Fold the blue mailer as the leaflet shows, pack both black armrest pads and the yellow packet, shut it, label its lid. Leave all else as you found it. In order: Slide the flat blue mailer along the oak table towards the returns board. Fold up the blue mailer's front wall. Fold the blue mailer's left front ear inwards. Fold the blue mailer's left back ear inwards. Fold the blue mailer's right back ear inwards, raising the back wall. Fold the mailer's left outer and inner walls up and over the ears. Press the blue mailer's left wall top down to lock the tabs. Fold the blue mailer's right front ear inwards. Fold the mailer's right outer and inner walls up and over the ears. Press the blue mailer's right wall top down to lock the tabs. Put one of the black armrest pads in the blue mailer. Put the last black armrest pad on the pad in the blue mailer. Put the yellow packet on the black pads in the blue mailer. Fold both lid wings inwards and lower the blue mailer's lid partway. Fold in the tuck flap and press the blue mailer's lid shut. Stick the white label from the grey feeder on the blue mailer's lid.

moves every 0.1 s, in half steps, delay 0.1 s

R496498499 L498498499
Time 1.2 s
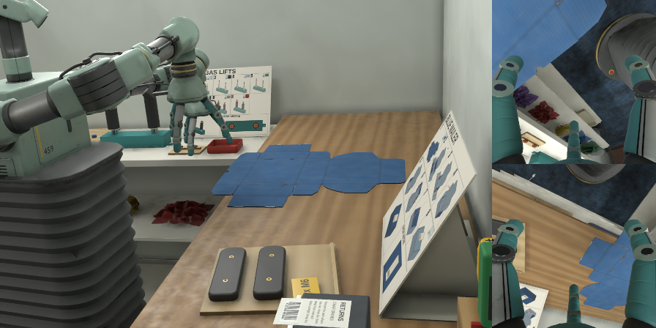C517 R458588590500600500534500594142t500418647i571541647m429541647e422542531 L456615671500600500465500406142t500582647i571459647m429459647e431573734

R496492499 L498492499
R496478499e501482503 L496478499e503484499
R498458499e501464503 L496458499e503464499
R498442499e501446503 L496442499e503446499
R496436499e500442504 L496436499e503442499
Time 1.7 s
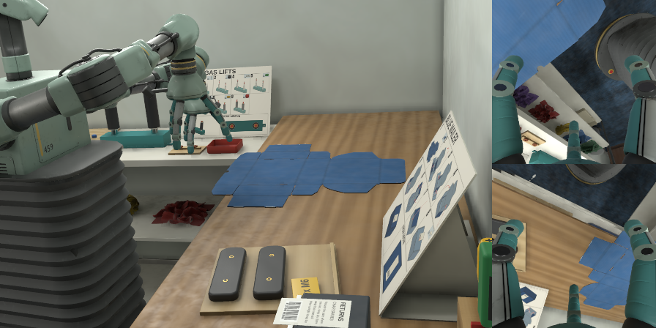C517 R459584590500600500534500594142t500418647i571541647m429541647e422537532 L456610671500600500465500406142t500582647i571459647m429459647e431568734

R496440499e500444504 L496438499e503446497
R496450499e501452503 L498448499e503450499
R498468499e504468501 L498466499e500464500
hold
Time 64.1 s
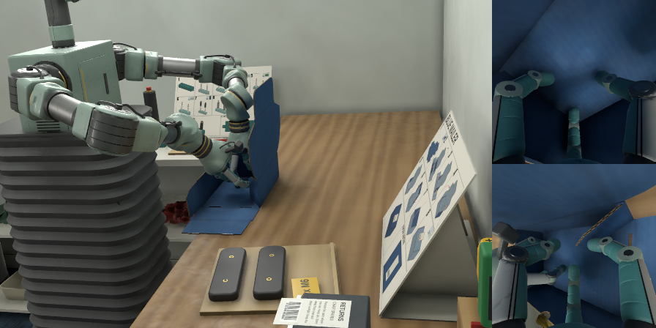C517 R486627626562567542446574461045t500470647i526515647m474515647e422571539 L485641657500600500455500411067t500542646i534480645m461478646e476570725

R542504498518500482500e455602512 Li504498501
R537500496515502490500
Lm501501501
Ri503499500
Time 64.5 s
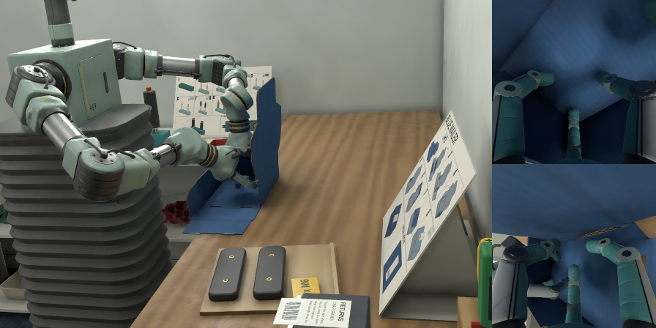C517 R494627626569554549455584470042t500470647i523515646m474515647e412591540 L486641657500600500455500410068t500542646i534480645m462478645e476570726

R503498503i505499501 Lt500502501
hold
Ri506499501
R493484505492494501500t500492500i515503501m493504500
R477460507479488506500t500489500i520506501m490506500
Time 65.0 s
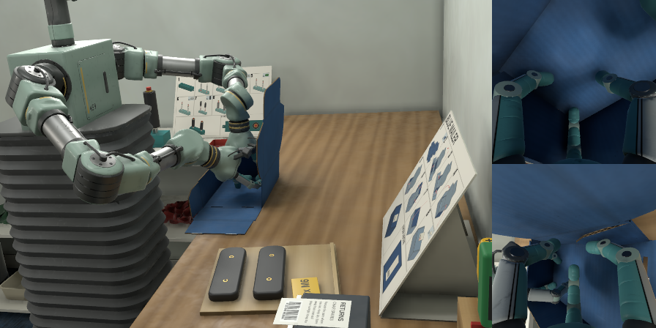C517 R494627625569553549455585471043t500470647i522515646m474515647e412591540 L486641657500600500456500410068t500542646i534479645m462478646e476570726

R459438506469484515500i521507500
R449428501468486522500i516505500
R440436490486500536500i509503499e526398485
R433448473514526550500i502501500e497432476
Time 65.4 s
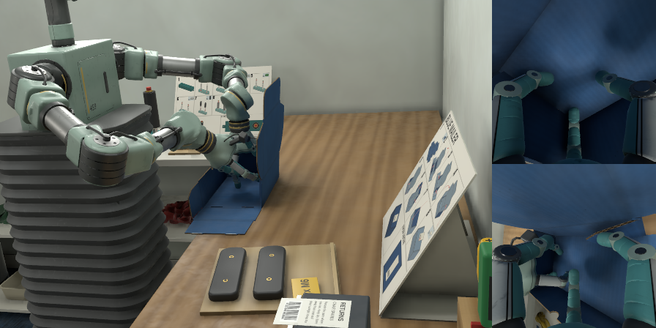C517 R488618626561565545452575455071t500459647i544522646m464521647e419575538 L486641657500600500456500410068t500542646i534480645m462478646e476570726

R429462458540554566500i493499500
R428468450554574575500i491498501
R428470445558584578500i492498500
R428472445557588581500
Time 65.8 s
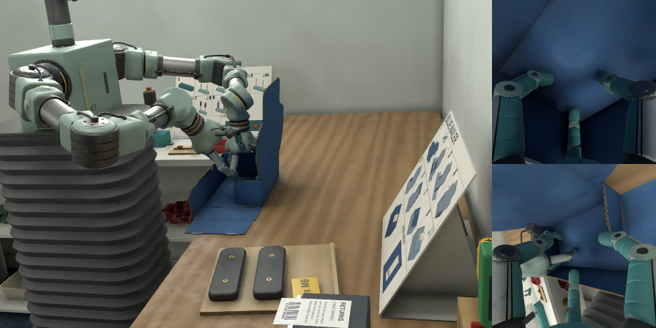C517 R476612619548576545418557491069t500459647i539522647m464521647e411572531 L486641657500600500456500410068t500542646i534480645m462478646e476570726

R430476451554588580500
R435480457554590580500e441504468
R441486468555590577500
R445492477558592574500
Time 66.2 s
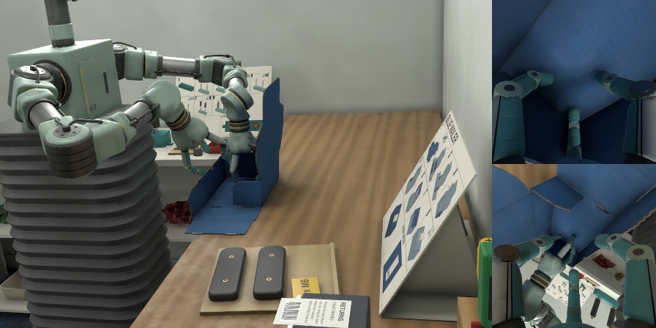C517 R464608610535580549414508550067t500459647i536521646m464521647e401573525 L486641657500600500456500410068t500542646i534480645m462478646e476570726

R450500488562592572500
R455504497562592572500
R458506502562590574500
R460508503563586576500
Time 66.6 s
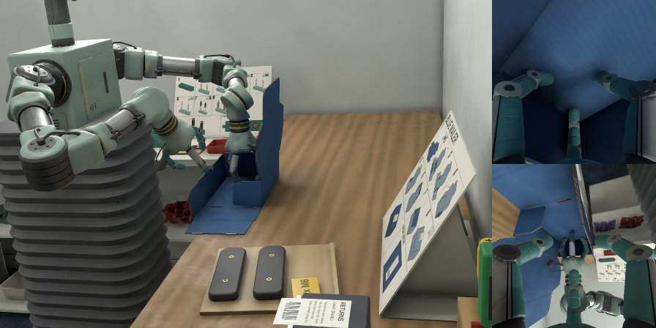C517 R455608608531574559459454579067t500459647i536521646m464521647e389579523 L486641657500600500456500410068t500542646i534479645m462478646e476570726

R464516502560576573500
R476530499554564562500
R492548497542546545500
R507566497531530528500e466538507
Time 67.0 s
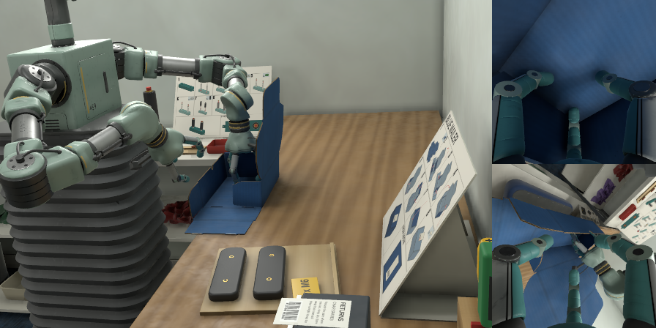C517 R450610608531566569513426566067t500459647i536521646m464521647e381584522 L486641657500600500456500410068t500542646i534479645m462478646e476570726

R526564496520514511500
R545546495509502501500
R559522497501494493500
R568506507496488491500
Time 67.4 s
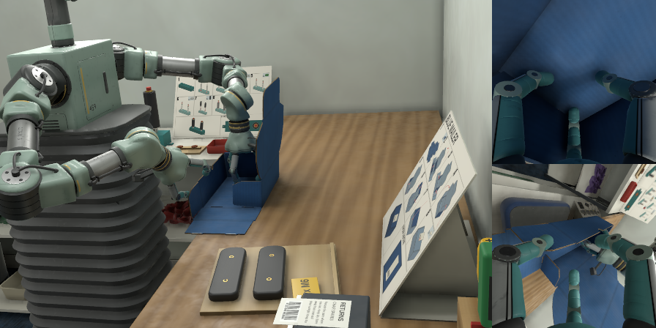C517 R454621607532559574529419551067t500459647i536521646m464521647e379592524 L486641657500600500456500410068t500542646i534479645m462478646e476570726

R568498520494482491500
R563496533491476495500
R553496545488470498500
R542498554486464497500
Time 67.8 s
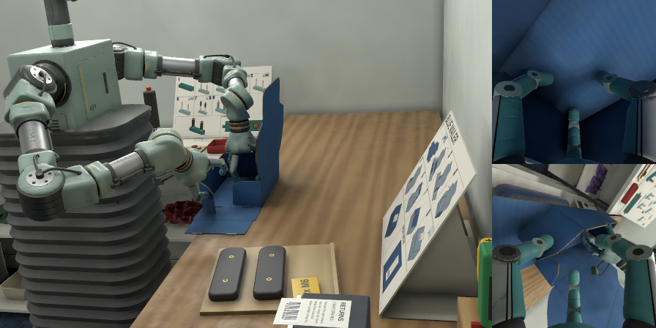C517 R464622610528559576521419556067t500459647i536521646m464521647e389593528 L486641657500600500456500410068t500542646i534479645m462478646e476570726

R525498561482458492500
R507500560481456484500
R492500559482454477500
R482502557486454476500
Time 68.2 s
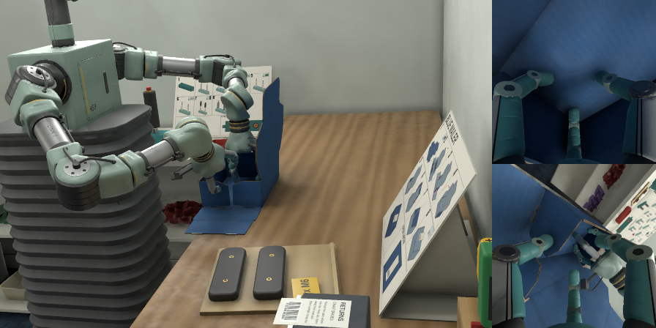C517 R469622620511567574500426567067t500458647i536521646m464521647e407591536 L486641657500600500455500410068t500542646i534479645m462478646e476570726

R471502557490454476500
R462502556494456479500
R452502552494460481500
R443502547498466484500
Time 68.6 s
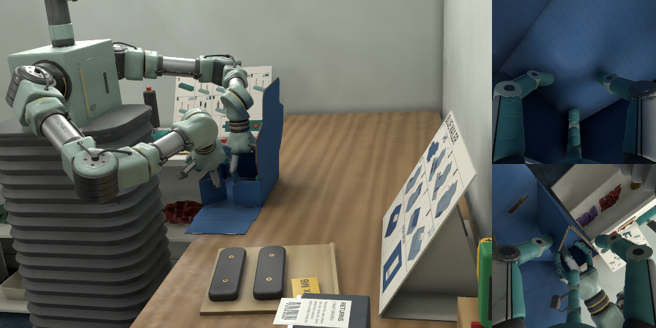C517 R465623628502570571475431568067t500458647i536521646m464521647e412590539 L486641657500600500455500410068t500542646i534479645m462478646e476570726

R450502536500476489500t500501499
R468502522
hold
R493500505501498502500t500503500
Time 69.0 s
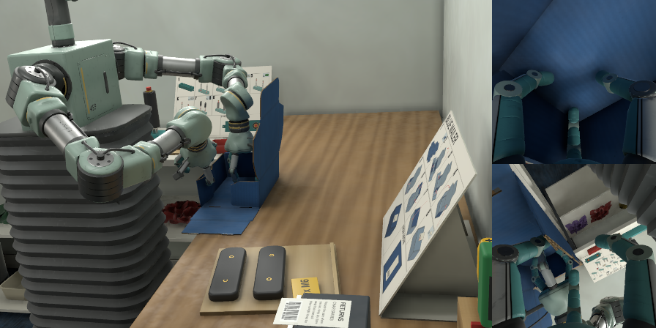C517 R457623634497571570458435563069t500457646i536521646m464521647e413591541 L485641657500600500455500411068t500542646i535480645m462478646e476570726

R495500504
Rt500504500
hold
R501486502502504504500t500505500
R514462497500510506500
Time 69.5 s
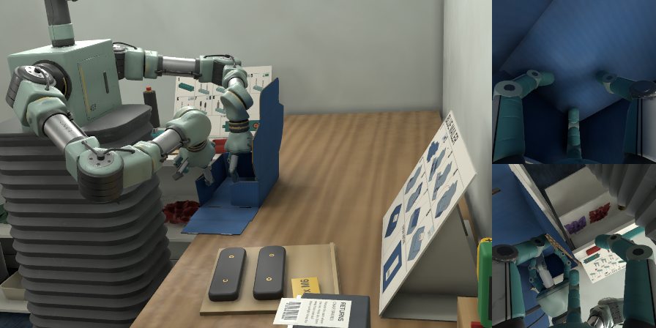C517 R457623634496571570458435563068t500457646i536521646m464521647e413591541 L485641657500600500455500411068t500542646i535480645m462478646e476570726

R521440489502516510500
R527430476503522512500t500505500
R515442451506530515500
R495462420511540517500t500499500
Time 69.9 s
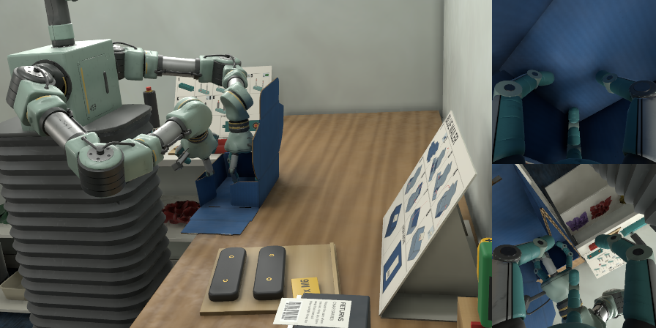C517 R459615633498570571465433566066t500461646i536521646m464521647e415587540 L485641657500600500455500411068t500543646i535480645m462478646e476570726

R476482393516550519500t500497500
R465494382518556518500
R459506383519558514500t500498500
R454524391518560508500
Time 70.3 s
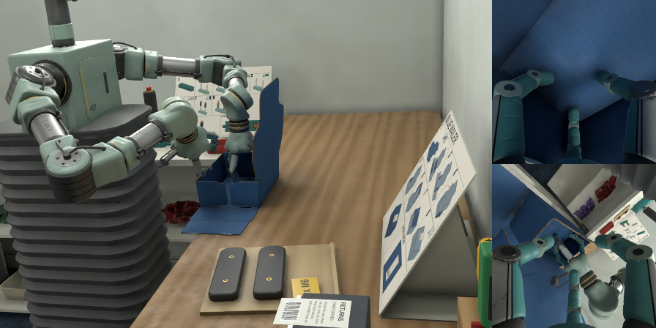C517 R457610614514564575495424565067t500460646i536521646m464521647e392586526 L485641657500600500455500411068t500542646i535480645m462478646e476570726

R452544403515562500500
R448562415513564495500
R452572431511560491500
R462576449511550489500
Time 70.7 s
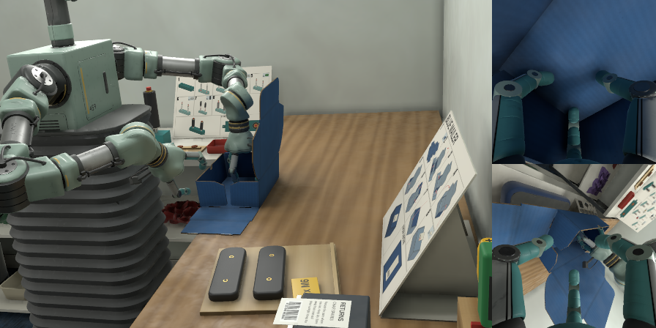C517 R449618597541557571518419556067t500459646i536521646m464521647e362583519 L485641657500600500455500411068t500542646i535480645m462478646e476570726

R475576469511538489500
R488578486509530490500e461518510
R495564498508520493500
R499538503
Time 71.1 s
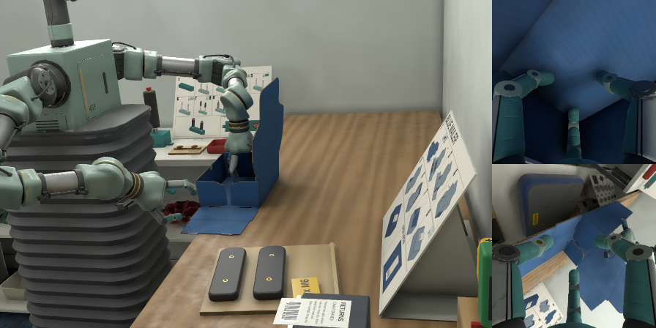C517 R446630592558551563524415546067t500459646i536521646m464521647e353583519 L485641657500600500455500411068t500542646i535480645m462478646e476570726

R499514503
hold
hold
hold
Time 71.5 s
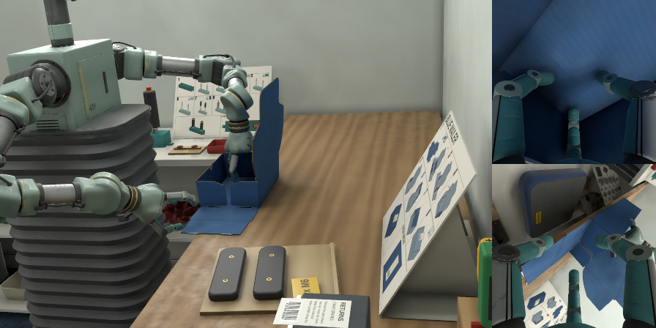C517 R446635591562548562524413543067t500459646i536521646m464521647e352585520 L485641657500600500455500411068t500542646i535480645m462478646e476570726

R506512509500504500500
R514524514500506500500
R532524515500506500500
R547510509497502499500
